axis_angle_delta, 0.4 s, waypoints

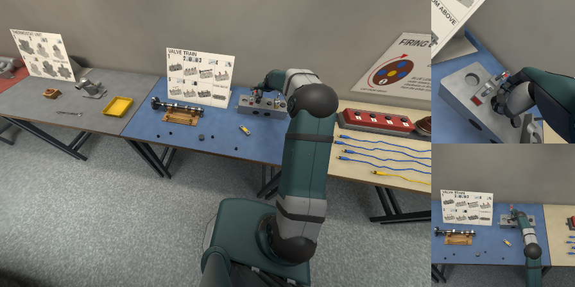R 752 125 94, 0 0 -100, 99 16 0, 21, tips 15 28 124, 22 63 125, 4 64 125. Base. Camera 8 191 680, 52 14 -84, 26 -97 0

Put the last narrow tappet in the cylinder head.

position: -0.1 0.0 -0.8; rotation: 0.82 0.08 0.56 0.3; gripper: 0.6; thumb: 0.1 1.0 -0.3; index: -0.1 -0.6 -0.2; middle: 0.0 -0.4 -0.2
